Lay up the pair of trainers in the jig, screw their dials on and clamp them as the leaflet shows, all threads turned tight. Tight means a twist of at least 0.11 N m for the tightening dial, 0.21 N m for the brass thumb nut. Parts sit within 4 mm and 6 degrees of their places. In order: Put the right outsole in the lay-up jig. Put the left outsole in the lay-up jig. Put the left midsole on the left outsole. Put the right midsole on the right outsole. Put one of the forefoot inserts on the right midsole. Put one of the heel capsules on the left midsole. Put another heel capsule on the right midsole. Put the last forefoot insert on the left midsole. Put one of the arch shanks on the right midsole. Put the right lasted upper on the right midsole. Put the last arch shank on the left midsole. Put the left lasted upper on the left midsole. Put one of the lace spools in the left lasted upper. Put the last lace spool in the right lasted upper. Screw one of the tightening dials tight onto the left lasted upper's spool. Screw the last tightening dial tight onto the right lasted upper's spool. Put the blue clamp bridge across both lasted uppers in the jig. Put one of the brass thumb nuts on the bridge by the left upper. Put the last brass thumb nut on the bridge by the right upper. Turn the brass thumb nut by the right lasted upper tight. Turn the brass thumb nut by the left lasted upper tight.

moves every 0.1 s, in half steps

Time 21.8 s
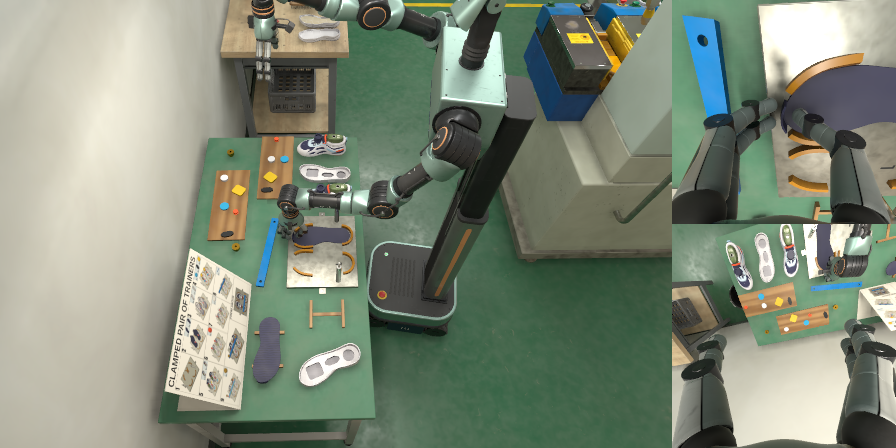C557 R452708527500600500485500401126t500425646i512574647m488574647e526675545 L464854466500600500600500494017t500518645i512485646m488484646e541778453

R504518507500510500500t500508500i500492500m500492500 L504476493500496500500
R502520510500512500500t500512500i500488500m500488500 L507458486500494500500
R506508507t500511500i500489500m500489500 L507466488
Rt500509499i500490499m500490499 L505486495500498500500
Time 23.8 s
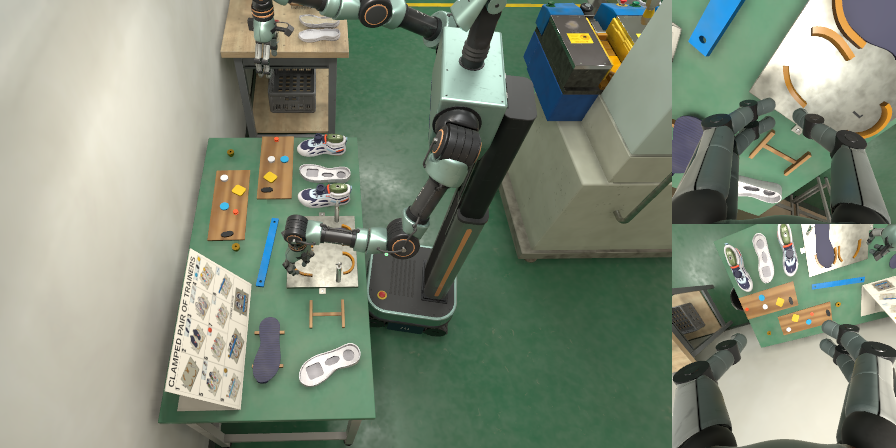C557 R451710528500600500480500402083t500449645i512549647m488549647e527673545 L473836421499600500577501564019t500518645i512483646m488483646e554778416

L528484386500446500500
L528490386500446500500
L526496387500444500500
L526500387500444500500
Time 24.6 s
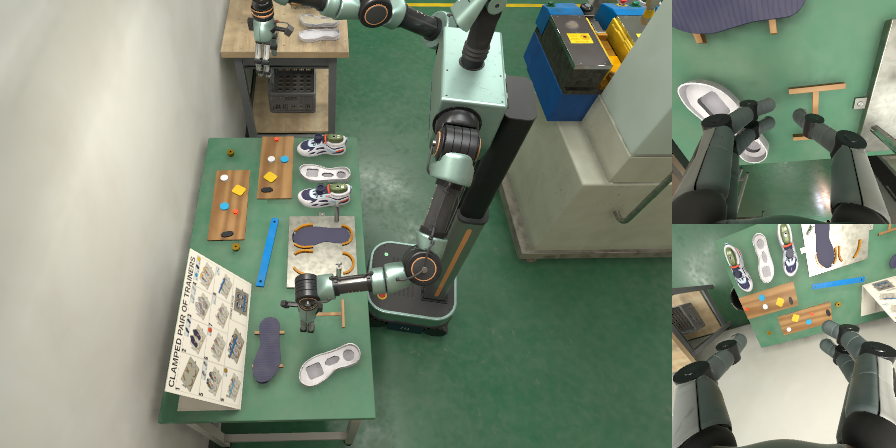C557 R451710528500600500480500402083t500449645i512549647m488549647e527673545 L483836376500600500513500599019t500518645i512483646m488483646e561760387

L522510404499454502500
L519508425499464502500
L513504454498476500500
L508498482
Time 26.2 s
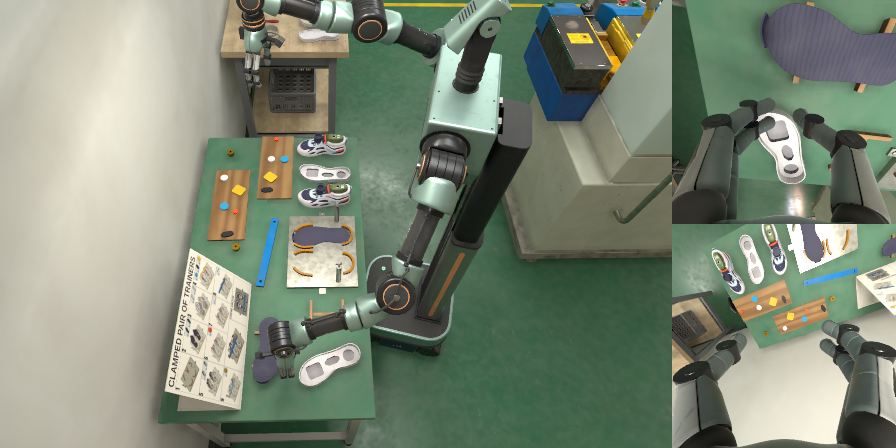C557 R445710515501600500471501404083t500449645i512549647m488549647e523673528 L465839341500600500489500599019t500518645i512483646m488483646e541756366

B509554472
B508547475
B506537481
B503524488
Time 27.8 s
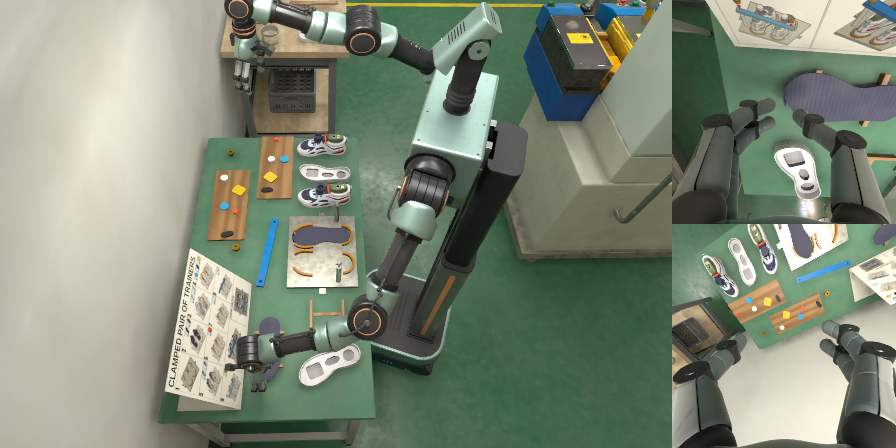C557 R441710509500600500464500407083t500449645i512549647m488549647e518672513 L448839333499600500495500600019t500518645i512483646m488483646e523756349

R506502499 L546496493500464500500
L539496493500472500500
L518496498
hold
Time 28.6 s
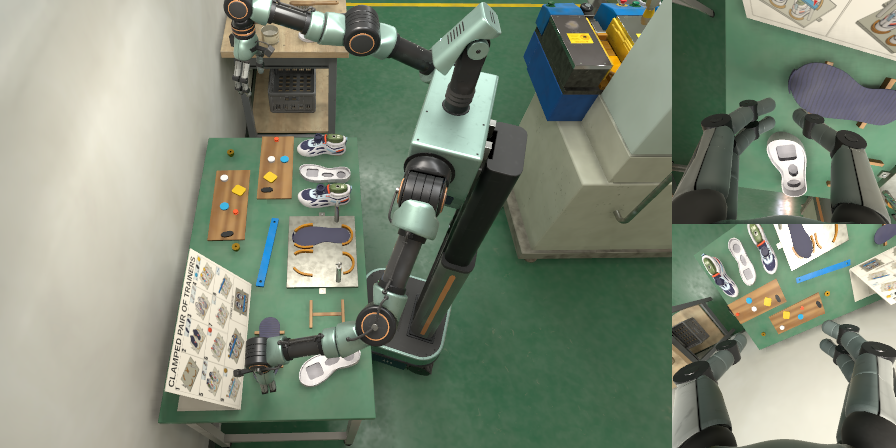C557 R441711509501600500464500407083t500449645i512549647m488549647e518673513 L454839332500600500480500598019t500518645i512483646m488483646e529753344

hold
hold
hold
L503496503
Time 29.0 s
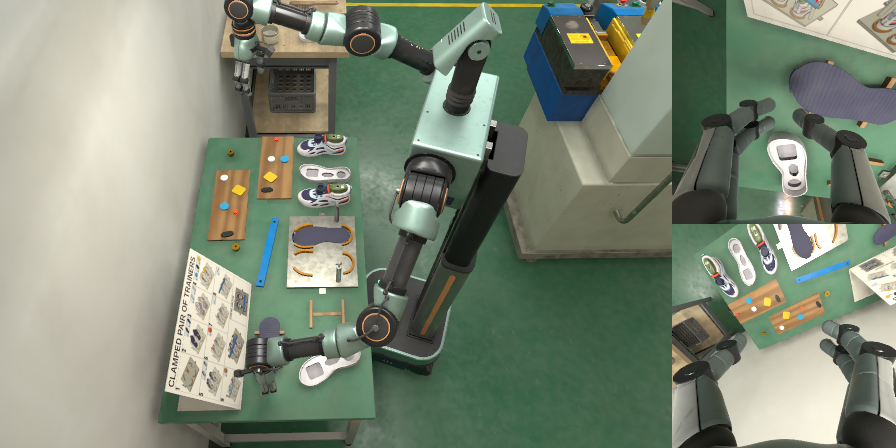C557 R441710508501600500464500407083t500449645i512549647m488549647e518673513 L454839332500600500480500598019t500518645i512483646m488483646e529753344

hold
B497503496
B488511485
B475521470
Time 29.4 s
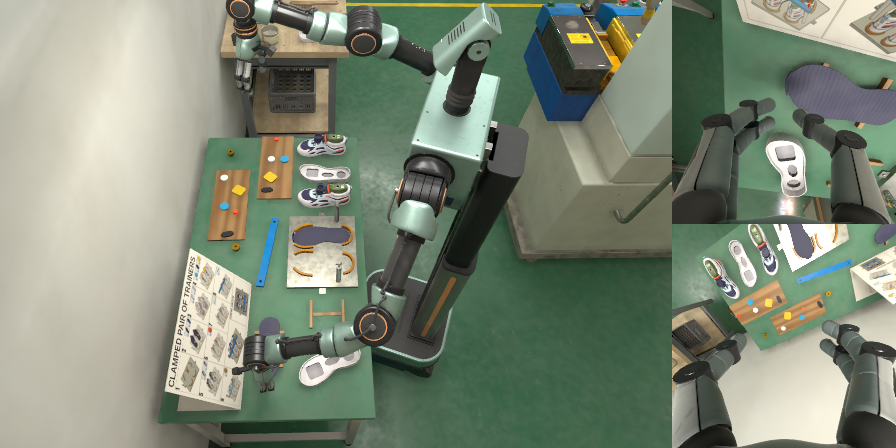C557 R443711511501600500462500408083t500449645i512549647m488549647e520673512 L452839333500600499482501598019t500518645i512483646m488483646e528753342

B465530458
B462534455
B465531458
B473524467
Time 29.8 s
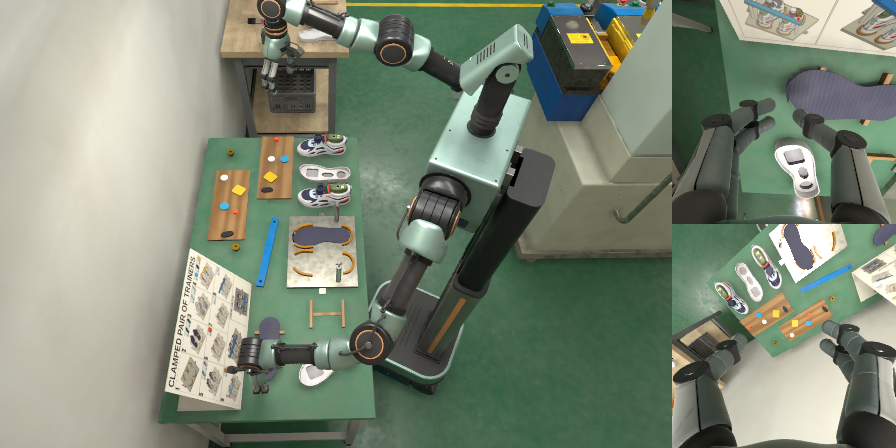C557 R464709507500600501451501413083t500449645i512549647m488549647e538672502 L450838331499600500495500600019t500518645i512483646m488483646e525752333

B486512482
hold
hold
hold
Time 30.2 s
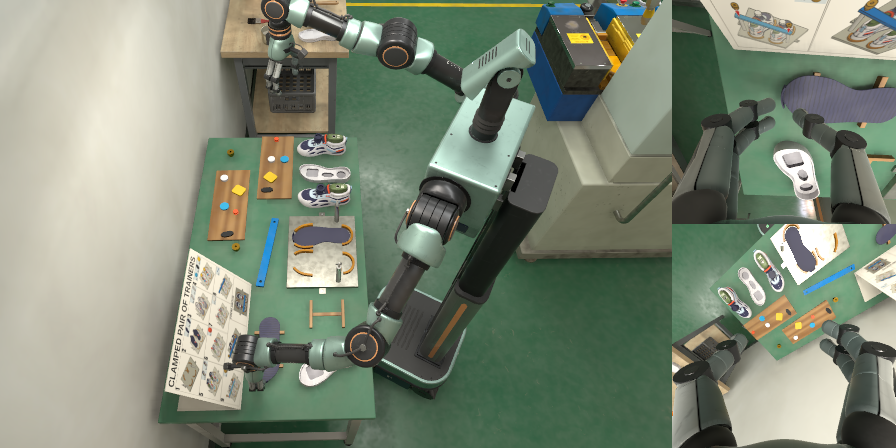C557 R464711511501600500449500414083t500449645i512549647m488549647e541673501 L447839334500600499497501600019t500518645i512483646m488483646e523753332

hold
hold
hold
hold
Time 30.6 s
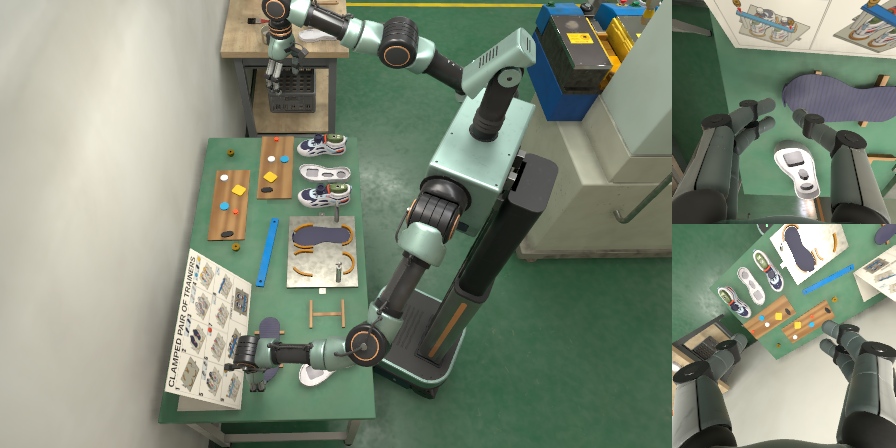C557 R465710508500600500449501414083t500449645i512549647m488549647e541672500 L448839332500600500496500600019t500518645i512483646m488483646e523752332

hold
hold
hold
L502518501
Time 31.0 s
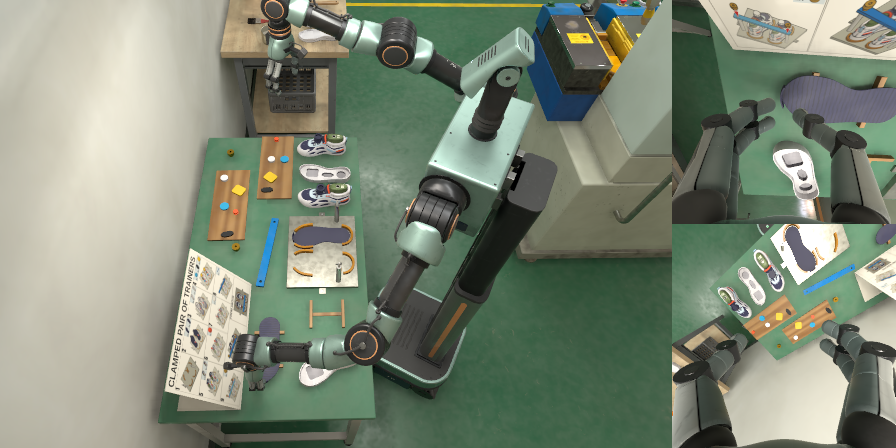C557 R464711510501600500449500414083t500449645i512549647m488549647e541673501 L447839334500600500497500600019t500518645i512483646m488483646e523753332

L503542495
L503560497
L502556500
L501546504
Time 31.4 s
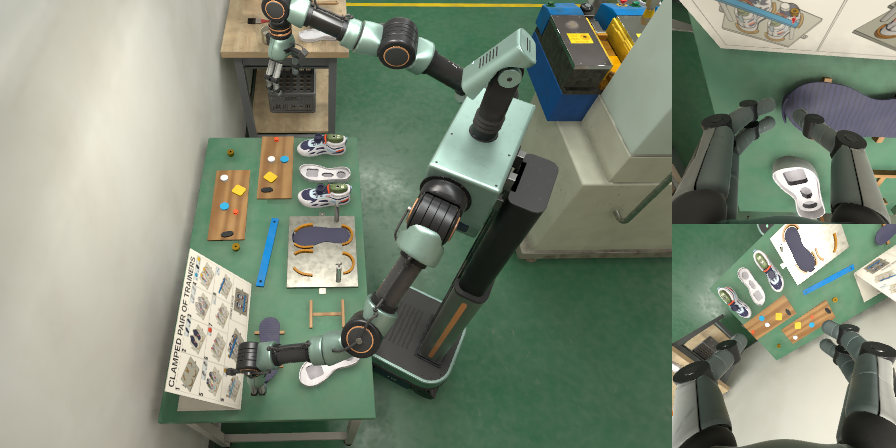C557 R464710509501600500449501414083t500449645i512549647m488549647e541672500 L447851333500600500496500600019t500518645i512483646m488483646e521759340

L501530504
L503514503
hold
R510498498
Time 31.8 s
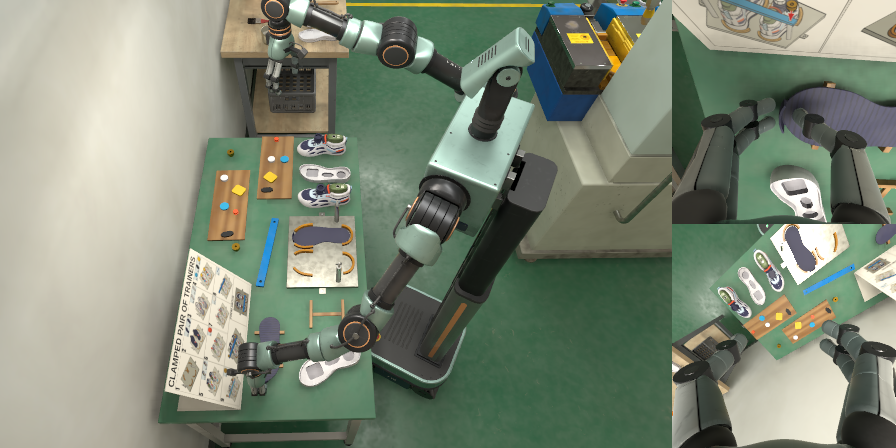C557 R464710510501600500449500414083t500449645i512549647m488549647e541672501 L447854333500600500497500600019t500518645i512483646m488483646e519762343

hold
hold
hold
hold
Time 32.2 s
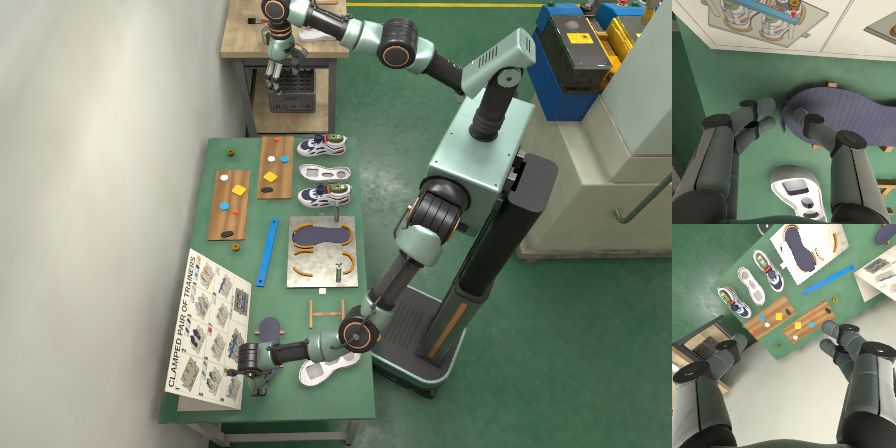C557 R464710509501600500449500414083t500449645i512549647m488549647e541673501 L447854333500600500496500600019t500518645i512483646m488483646e519762343

hold
L504496501t500497500i500503500m500504500
Lt500496500i500504500
Lm500505500
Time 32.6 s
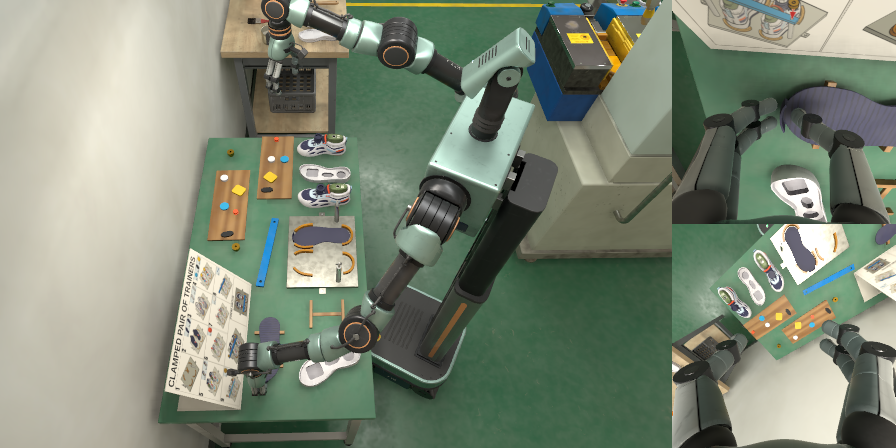C557 R464710509501600500449500414083t500449645i512549647m488549647e541673501 L447854333500600500496500600013t500516645i512485646m488486646e519762343

Lt500496500i500504500m500505500
Lt500496500i500504500m500505500
Lt500496500i500504500m500505500
Lt500496500i500504500m500505500
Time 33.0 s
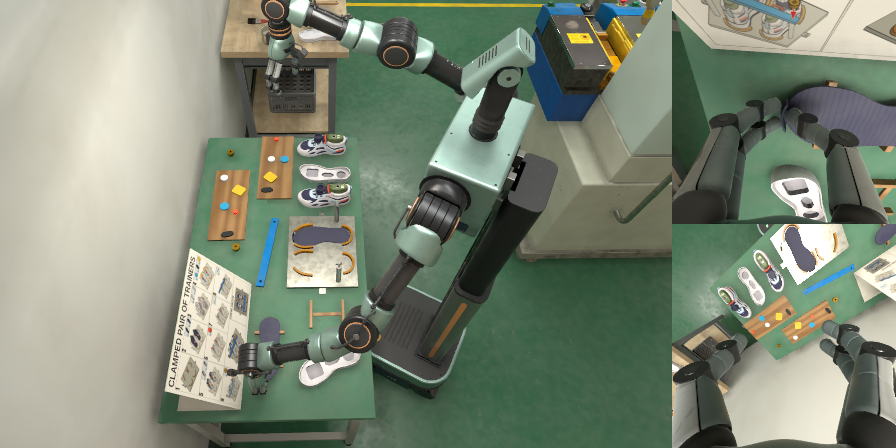C557 R464710509501600500449500414083t500449645i512549647m488549647e541673501 L447854333500600500496500600004t500511645i512489646m488491647e519762343

Lt500496500i500504500m500505500
Lt500496500i500504500m500505500
Lt500501500i500504500m500501499
Lt500499500i500499500m500502499
Lt500488494i500508496m500511495
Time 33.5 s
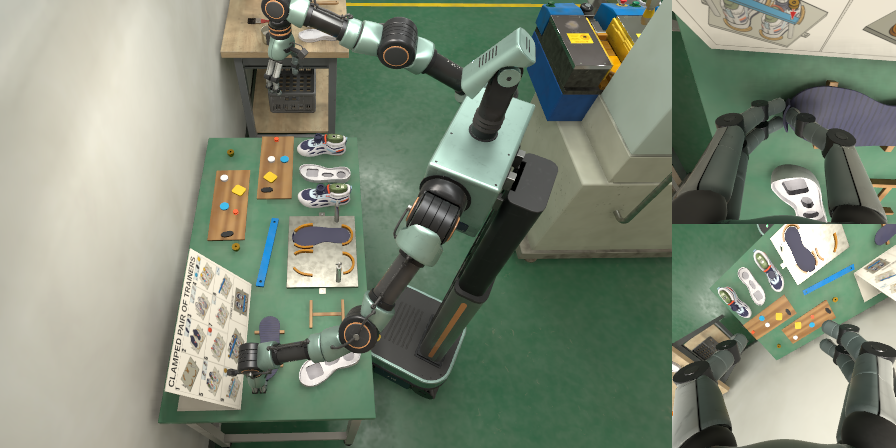C557 R464710509501600500449500414083t500449645i512549647m488549647e541673501 L447854333500600500497500600000t500510645i512493646m488493647e519761343

Lt500476486i500516491m500520490
Lt500470479i500522487m500526485
Lt500471481
Lt500477486i500518491m500520490
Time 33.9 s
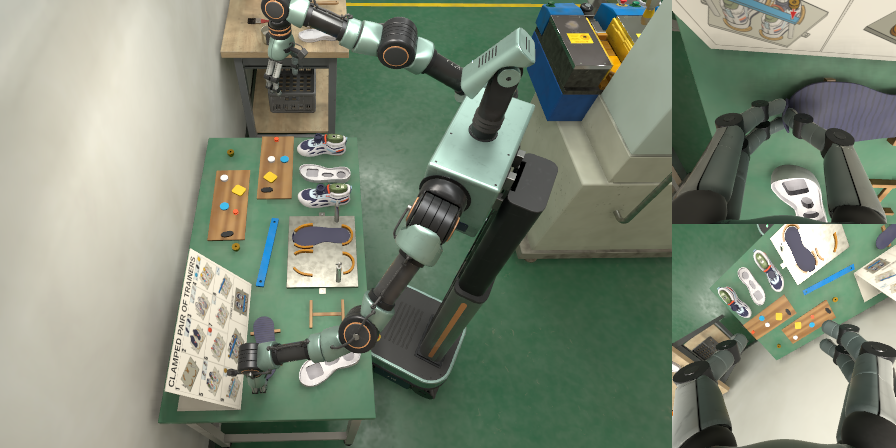C557 R464710509501600500449500414083t500449645i512549647m488549647e541673501 L447854333500600500496500600000t500507644i512494645m488495646e519762343

Lt500481489i500515493m500516492
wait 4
L504496501
hold
L504496499
hold
hold
L502470501
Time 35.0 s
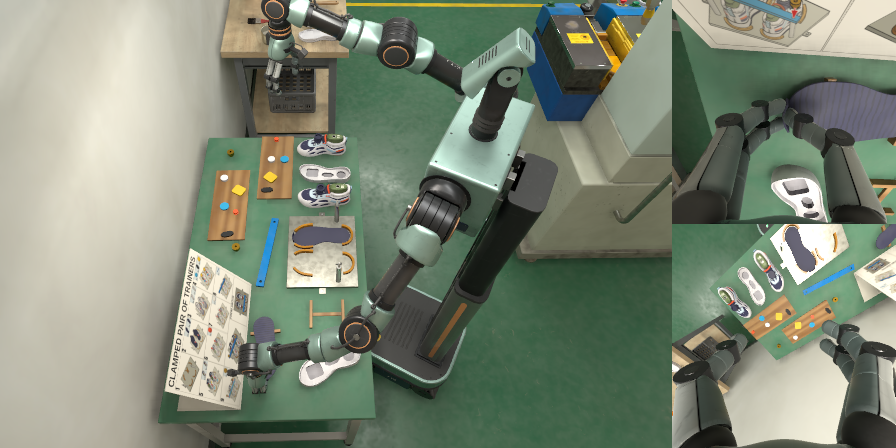C557 R464710509501600500449500414083t500449645i512549647m488549647e541673501 L447854333500600500496500600000t500507644i512494645m488495646e519761343

L502442501
L503420503500502500500t500479488i500517492m500518491
L506418517500508500500t500480489i500515492m500516491
L506442558502524500500t500477487i500518491m500519490
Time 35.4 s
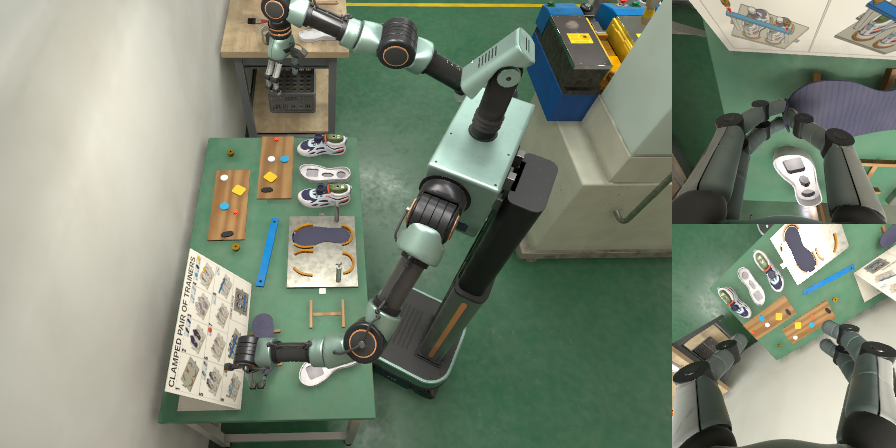C557 R464710509501600500449500414083t500449645i512549647m488549647e541673501 L447840334499600499499501600000t500507644i512495645m488495646e523754333

L506474601501538498500t500474484i500520489m500521488
L503492625501546498500t500472481i500522487m500523487
L502496627500550500500
L503498625500550500500
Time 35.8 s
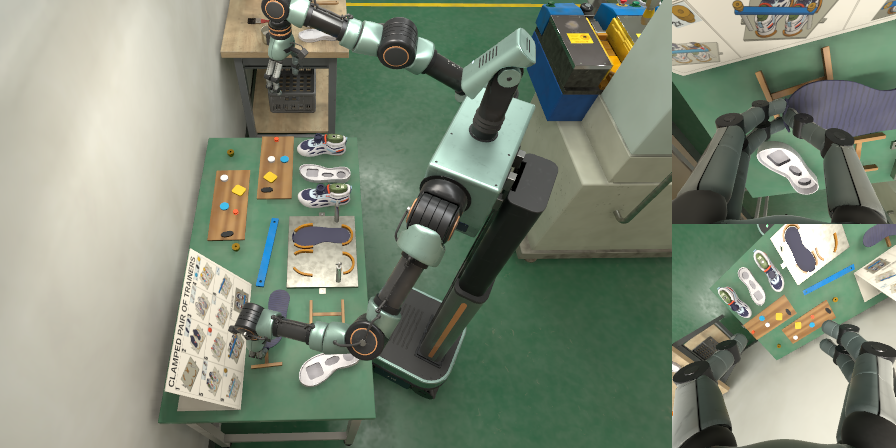C557 R464711510501600500449500414083t500449645i512549647m488549647e541673501 L447837357500600499530501595000t500507644i512495645m488496646e523761340

L504498627502550500500
L505496622502548500500
L505496624502550500500
L505496624500550500500
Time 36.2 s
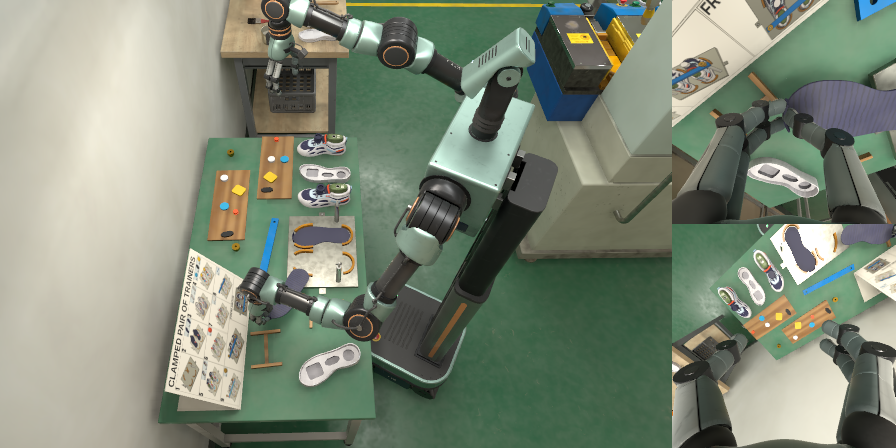C557 R464710509501600500449500414083t500449645i512549647m488549647e541672500 L447837383500600500562500579000t500507644i512495645m488496646e523773357

L504498627500548500500
L504498627500550500500
L507498624500550500500
L521498620500550500500
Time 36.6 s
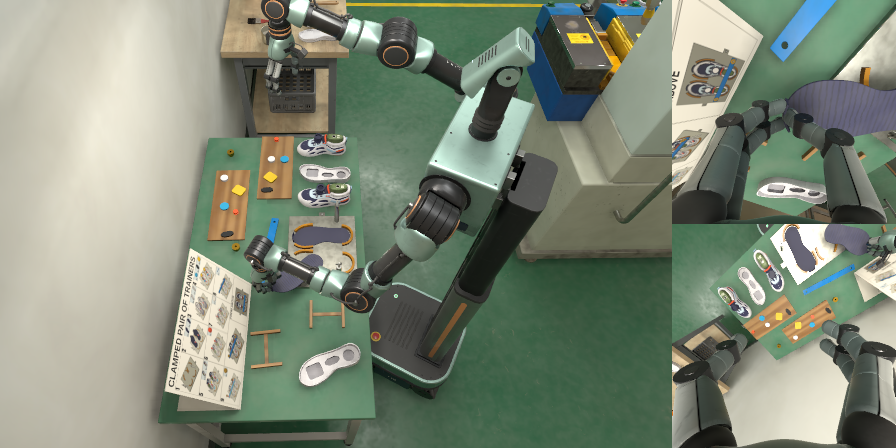C557 R464711510501600500449500414083t500449645i512549647m488549647e541673500 L448838409500600499585500552000t500507644i512495645m488496646e522779379

L537498621502552501500
L555500608502550500500t500474483i500520489m500521488
L567502599500548500500t500473483
L562504578500538500500t500472481i500522487m500522487
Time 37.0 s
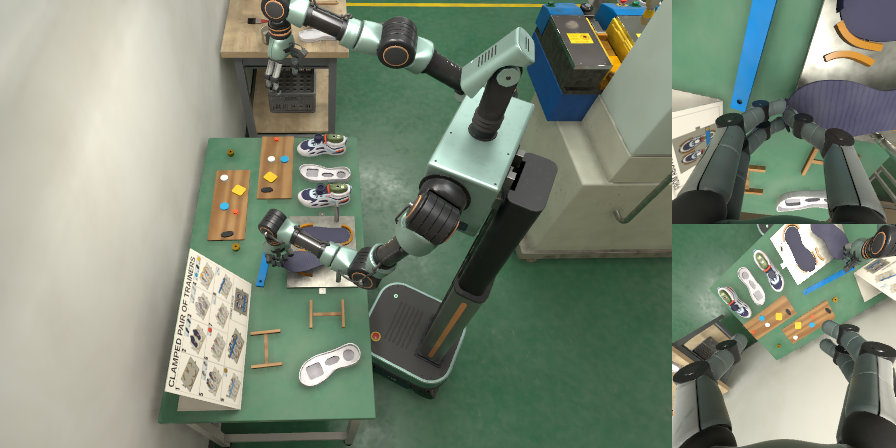C557 R464710509501600500449500414083t500449645i512549647m488549647e541672500 L455838430500600500598500522000t500507644i512495645m488496646e529782397

L549502558500528500500
L525500529500516500500
hold
L502498500
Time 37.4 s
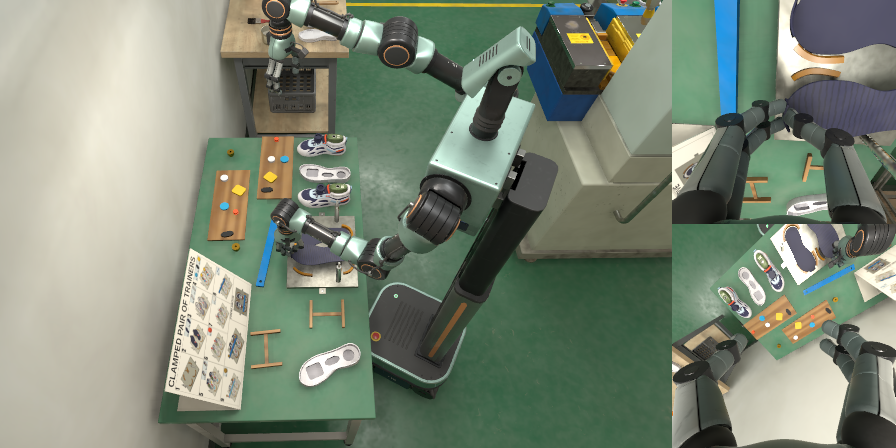C557 R465710510501600500449500414083t500449645i512549647m488549647e541673500 L463839440500600500600500504000t500507644i512495645m488496646e534783403

hold
hold
hold
hold
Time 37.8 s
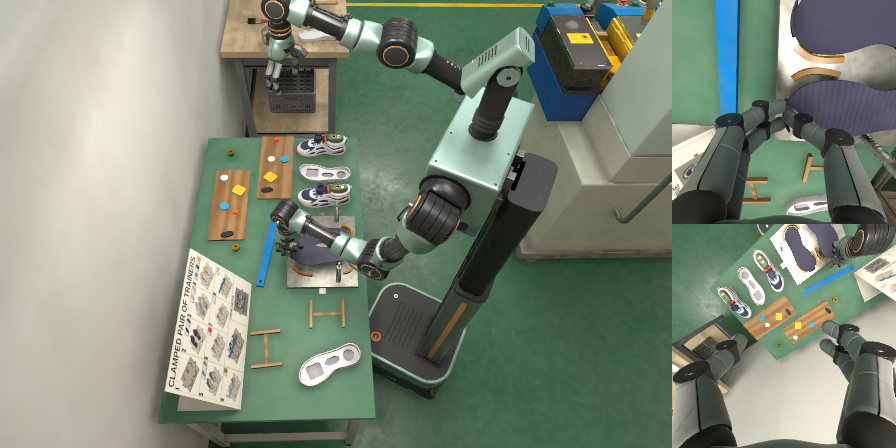C557 R464710509501600500449500414083t500449645i512549647m488549647e541673500 L463839440500600500600500504000t500507644i512495645m488496646e534783403

L507512502500516500500
L509528504500528498500
L509544504500524498500
L504550501
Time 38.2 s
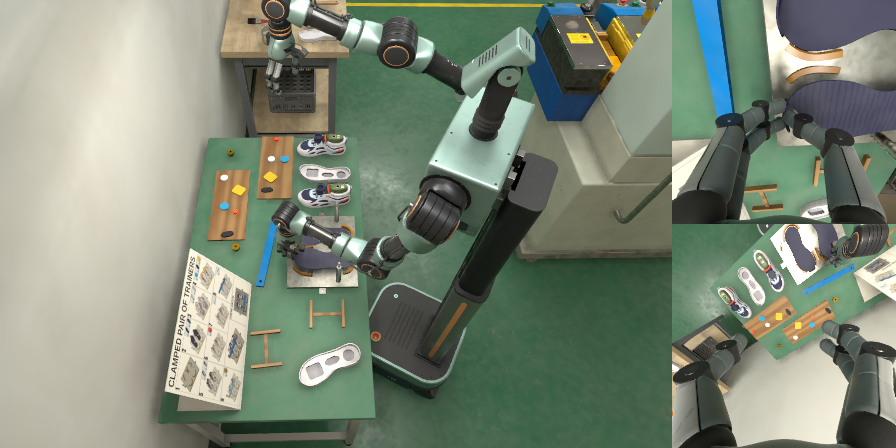C557 R464710509501600500449500414083t500449645i512549647m488549647e541673500 L464844441501600500600499491000t500507644i512495645m488496646e535783404

L502542500
L502526500
L502518501
L504516499t500476485i500518490m500518490
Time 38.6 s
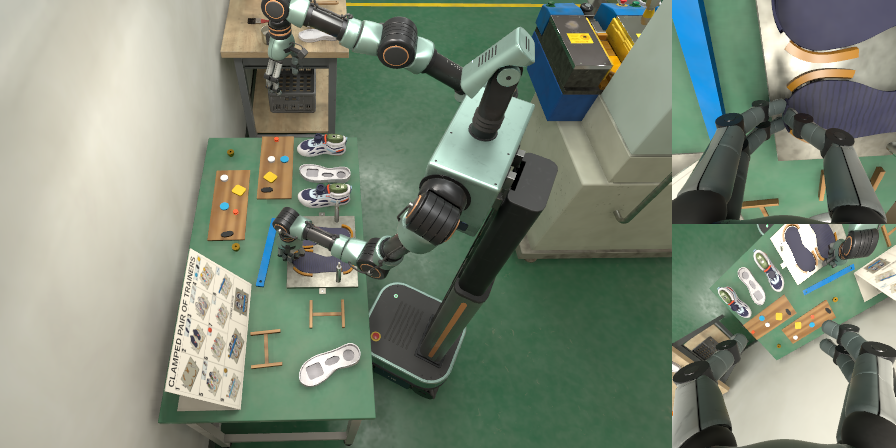C557 R464710509501600500449500414083t500449645i512549647m488549647e541673500 L464852441501600500600499490000t500507644i512495645m488496646e534783404

L504508499t500480489i500515493m500515493
Li500515492
hold
hold
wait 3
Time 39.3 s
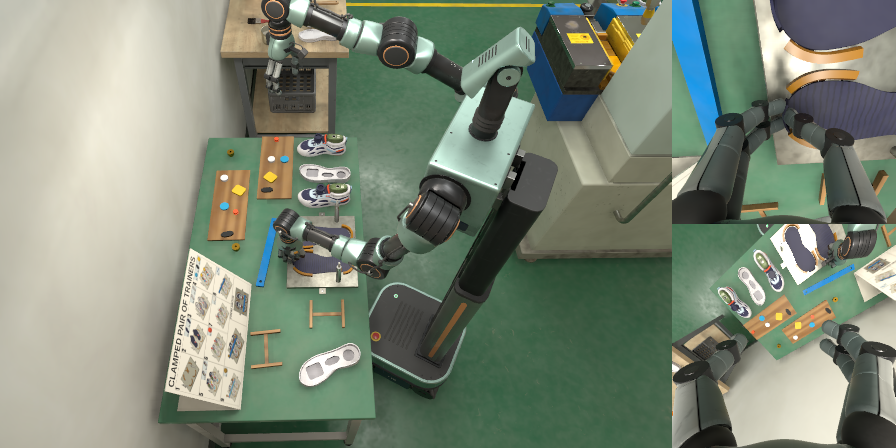C557 R464710509501600500449500414083t500449645i512549647m488549647e541672500 L464853441501600500600499490000t500507644i512495645m488495646e534783404

L502498500
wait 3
L500498500500500502500t500489495i500508496m500508496
Lt500499500i500501500m500501500
L502498500t500501500i500499500m500498500
Lt500503500i500497500m500497500
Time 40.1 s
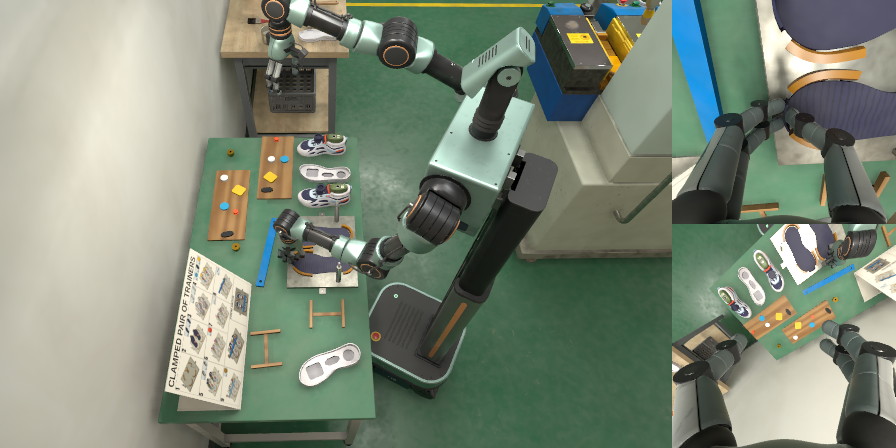C557 R464710509501600500449500414083t500449645i512549647m488549647e541673500 L464853441500600500600500490000t500509645i512493646m488494647e534783404

Lt500503499i500496499m500496499
Lt500507500i500492500m500491500
hold
Li500495501
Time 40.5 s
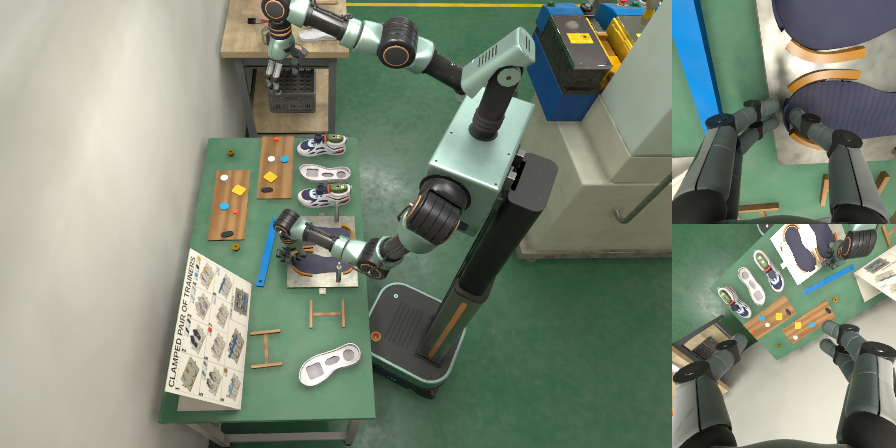C557 R464710509501600500449500414083t500449645i512549647m488549647e541673500 L464853441500600500600500490012t500515645i512486646m488486646e534783404

Lt500502500
Lt500501500i500499501
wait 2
R502506516500508502500 L506478499500504500500
R500508518 L509462496500508500500
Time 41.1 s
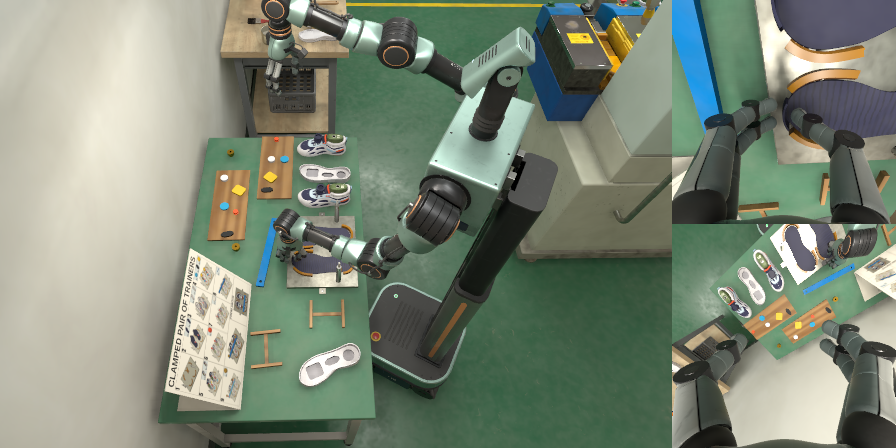C557 R464711510500600500447500415083t500449645i512549647m488549647e541673501 L464852441500600500599500489015t500517645i512484647m488484647e534783403

R504504509500504502500 L509468496
hold
hold
R508500498
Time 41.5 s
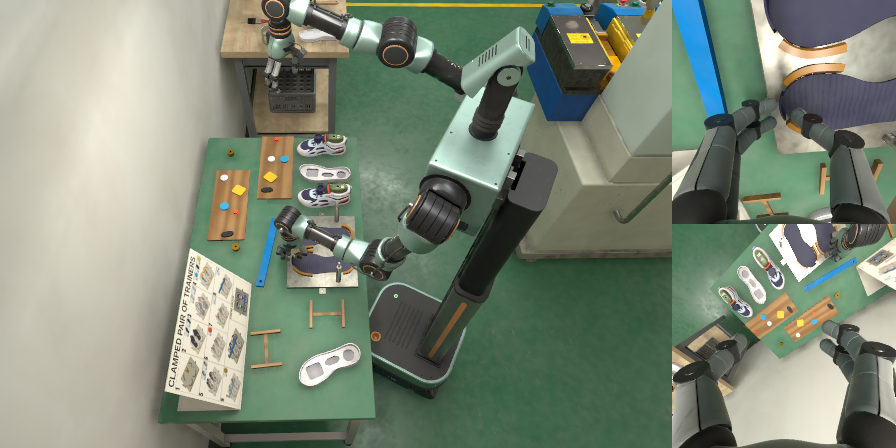C557 R464711512499600500446500416083t500449645i512549647m488549647e541673501 L465848440500600500599500487015t500517645i512484647m488484647e536784403

hold
hold
R506500501 L500498502
L500498502
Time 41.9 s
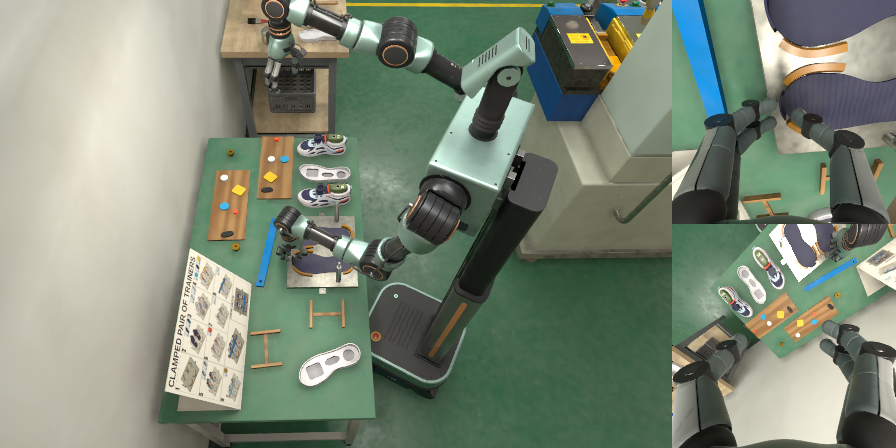C557 R463712512500600501446500416083t500449645i512549647m488549647e541673501 L465848440500600500599500487015t500517645i512484647m488484647e536784403

hold
hold
R502506516502508501500 L514488490500514500500t500508500i500492500m500492500
R500508518502510501500 L523478484500526502500t500516500i500484500m500484500
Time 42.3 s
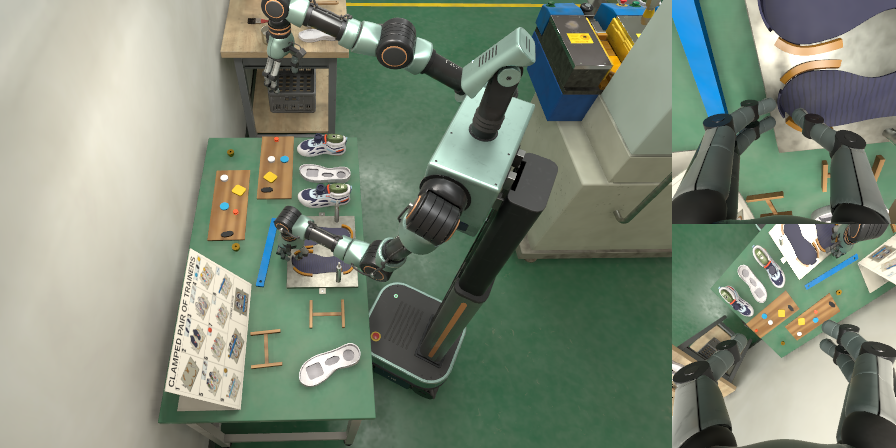C557 R463712514499600501443501418083t500449645i512549647m488549647e540674502 L466847439500600500598500480022t500520645i512481647m488481647e536784402

R505506511500506502500 L520484487500520502500t500523500i500476500m500477500
L509492496t500526500i500473500m500473500
Lt500521500i500479500m500479500
hold
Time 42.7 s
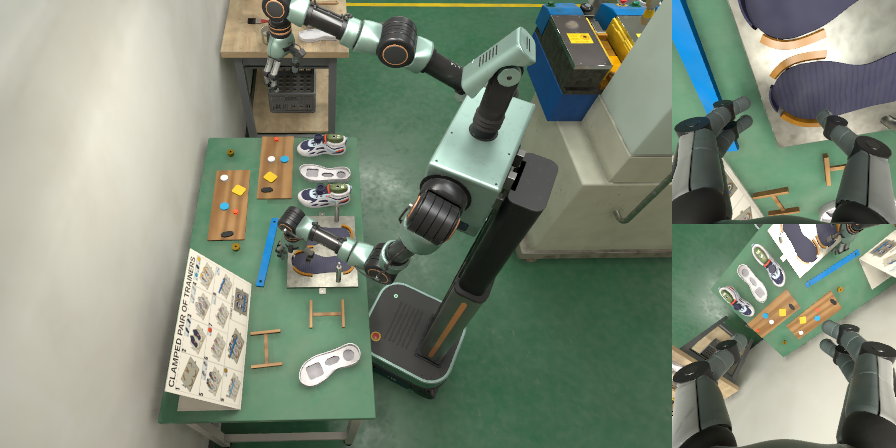C557 R463713514498600501442500419083t500449645i512549647m488549647e541674502 L468845438499600500597501475077t500548646i512454647m488454647e539785401

hold
hold
R500506518500508502500 L513488493500512500500
R501508520 L523480486500524500500
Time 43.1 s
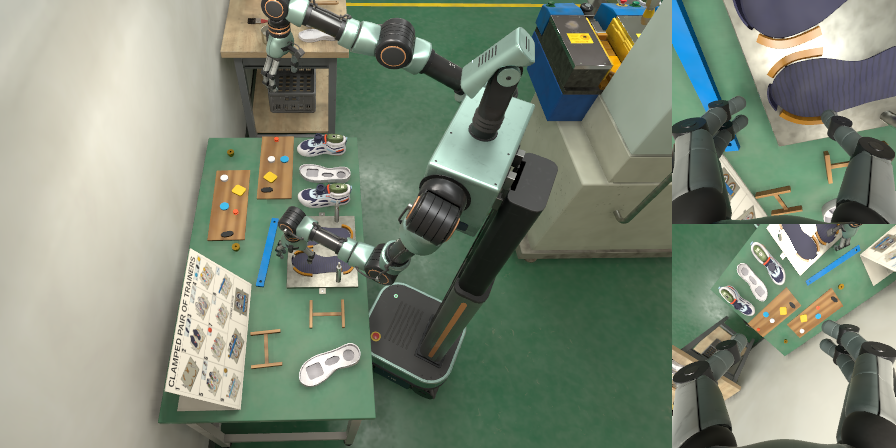C557 R462713515498600502440500420083t500449645i512549647m488549647e540675503 L468845438499600500596501472084t500551645i512451647m488451647e540785400

R507506511500504502500 L520486489500518500500
R508498500 L509494496
hold
L501498498500500500500
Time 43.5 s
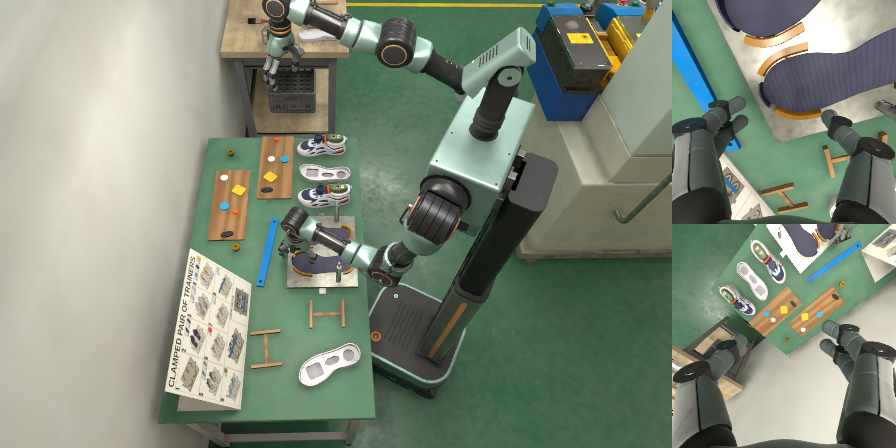C557 R462713517497600502439500421083t500449645i512549647m488549647e540675504 L471843436499600500593501464084t500551645i512451647m488451647e542786399

L500498500
hold
L515488492500514502500
L536468477500538502500
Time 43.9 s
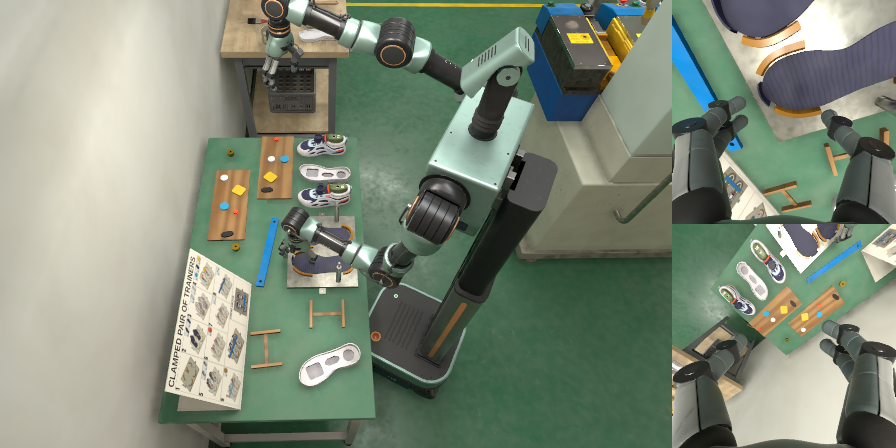C557 R462714517497600502439500421083t500449645i512549647m488549647e540675504 L472842435499600501591501458084t500551645i512451647m488451647e543786398

L560450459500564502500
L578434446499584504500
L586428440499594504500
L588426440499598504500
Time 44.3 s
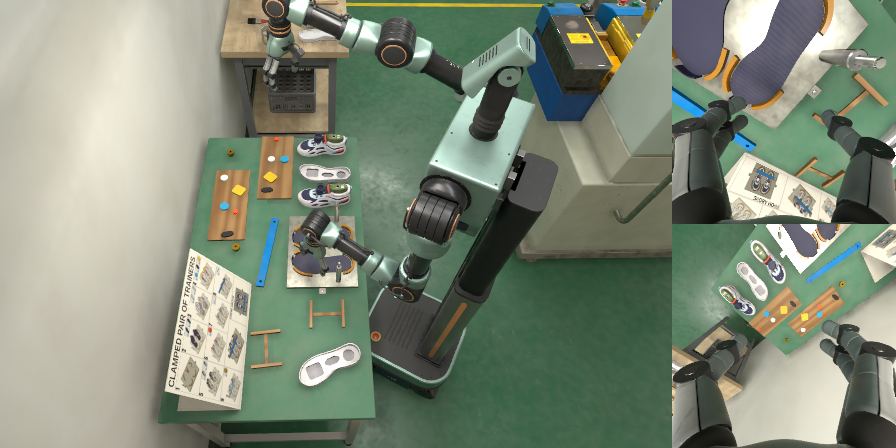C557 R462713517497600502439500421083t500449645i512549647m488549647e540675504 L488828424496600502550504414084t500551645i512451647m488451647e557788388

L578434446497588505500
L564446458497572503500
L541466472498546500500
R504500501 L520484487498522500500
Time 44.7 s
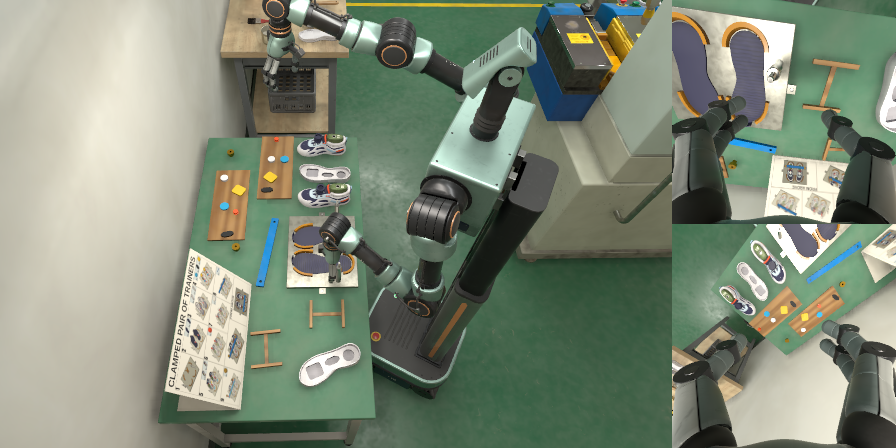C557 R462714517497600502439500421083t500449645i512549647m488549647e540675504 L499819416495600503508503400084t500551645i512451647m488451647e566787377

hold
L502498501500500498500
hold
hold
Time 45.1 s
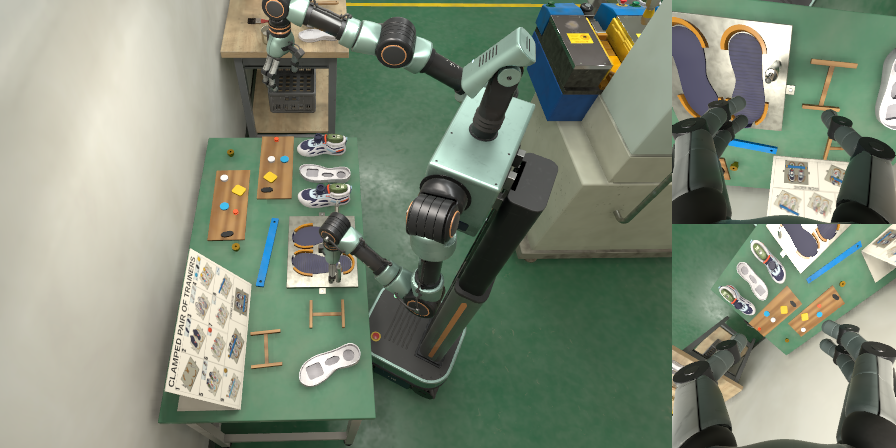C557 R462714517497600502439500421083t500449645i512549647m488549647e540675504 L499819416495600502507503400084t500551645i512451647m488451647e566787376

hold
hold
hold
L504498501
hold
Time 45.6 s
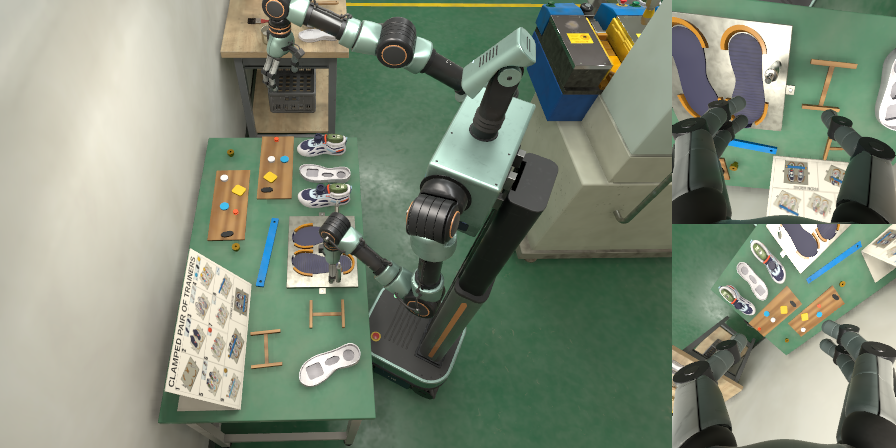C557 R462714517497600502439500421083t500449645i512549647m488549647e540675504 L499819416495600502507503400084t500551645i512451647m488451647e566787376

hold
hold
B500503504
B500512517
B499525534
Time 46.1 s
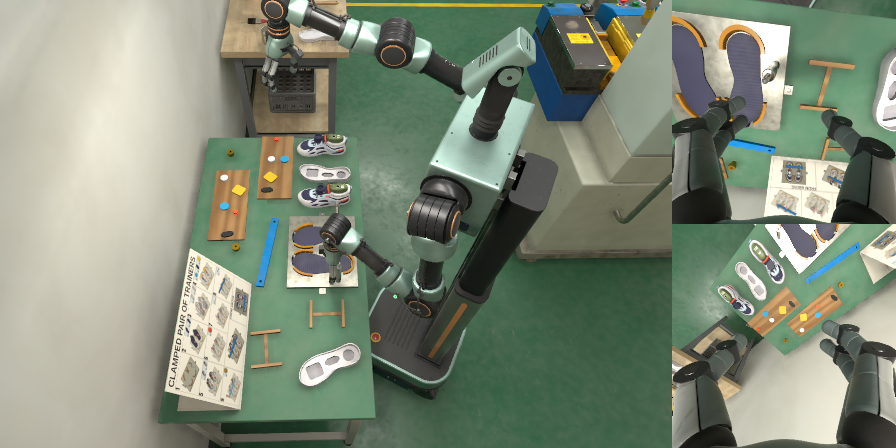C557 R460714514497600501440499420083t500449645i512549647m488549647e538675501 L499818414495600502509502400084t500551645i512451647m488451647e567787374

B498537550
B498544561
B498549568
B498549568
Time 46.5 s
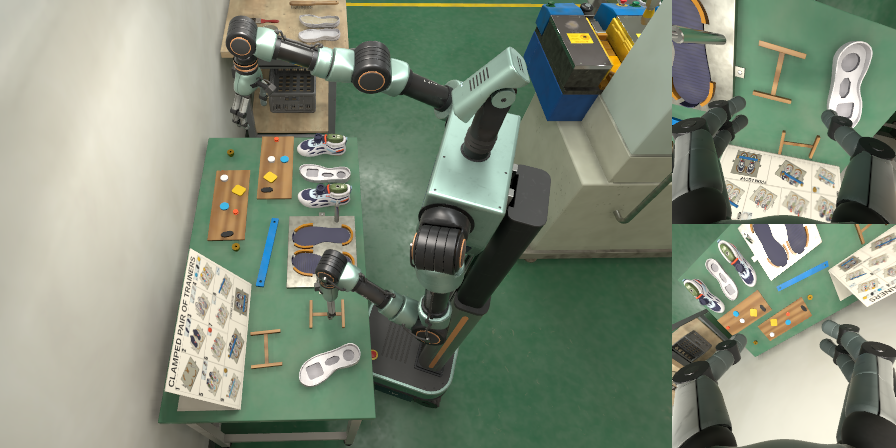C557 R444714479497600501452500412083t500449645i512549647m488549647e521675474 L497819386495600501523502403084t500551645i512451647m488451647e570787353

B498545562
B498535549
B499524535
B499510516
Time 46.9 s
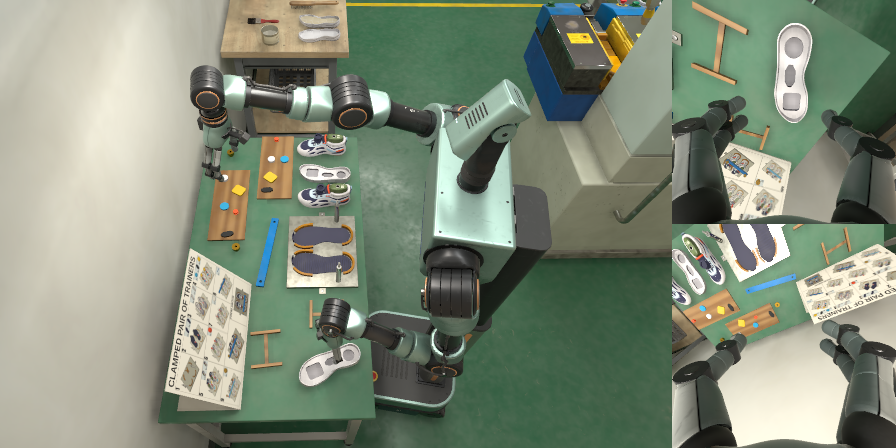C557 R431713432497600502468501405083t500449645i512549647m488549647e510674448 L499819350495600502539504408084t500551645i512451647m488451647e577787336

hold
hold
hold
hold
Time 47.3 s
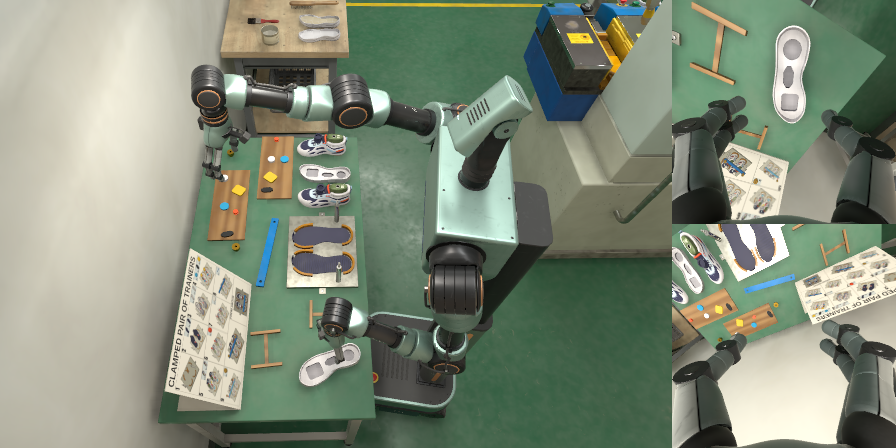C557 R431714435497600500469499405083t500449645i512549647m488549647e509675447 L500818352495600501540503408084t500551645i512451647m488451647e577787336

hold
hold
hold
hold
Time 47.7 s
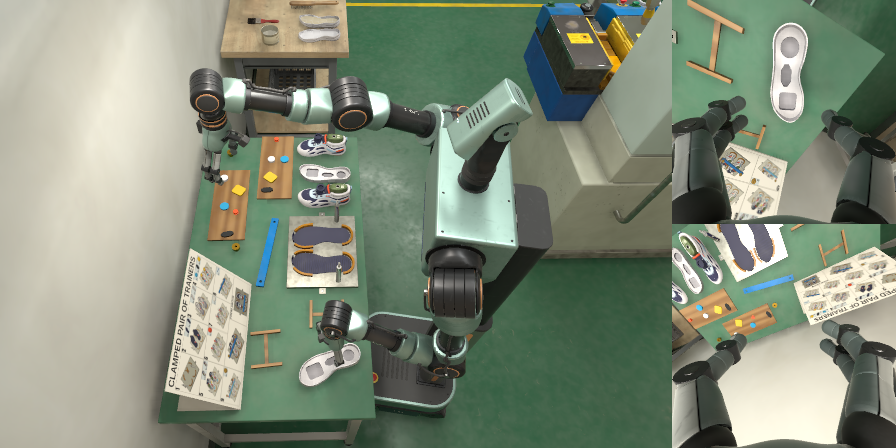C557 R431714432497600501469500405083t500449645i512549647m488549647e510675446 L500819349495600501540503408084t500551645i512451647m488451647e577787335

hold
hold
hold
R504502501500502500500
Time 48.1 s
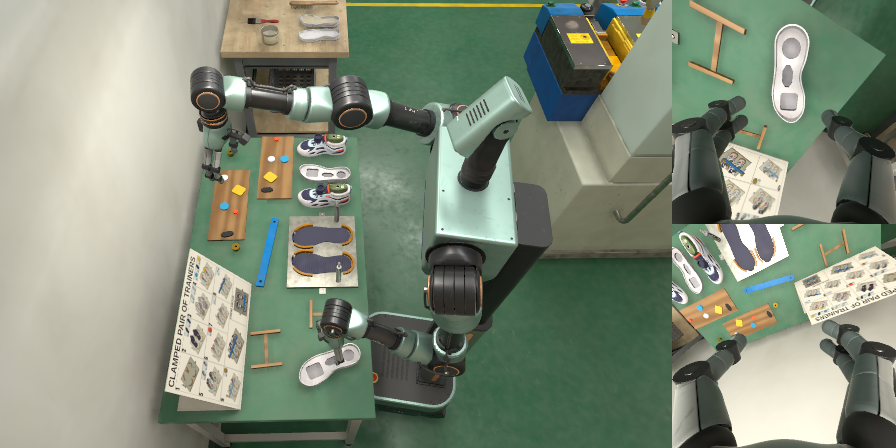C557 R431714433497600501469500405083t500449645i512549647m488549647e509675447 L500819351495600501540503408084t500551645i512451647m488451647e577787335

R503510505498506499500
R499520515495512497500
R495532524495518497500 L502498501
R491542531495524495500
